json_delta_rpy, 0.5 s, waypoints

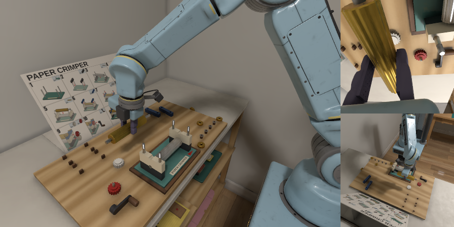R 554 186 949, 9 0 -100, -100 -1 -9, 31. Camera 207 479 1277, 50 -69 -52, -81 -59 2

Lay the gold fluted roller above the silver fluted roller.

{"arm": {"position": {"x": -95.4, "y": -59.5, "z": -0.8}, "rotation": {"roll": -0.1, "pitch": 4.7, "yaw": 0.0}, "grip": 0.00}}
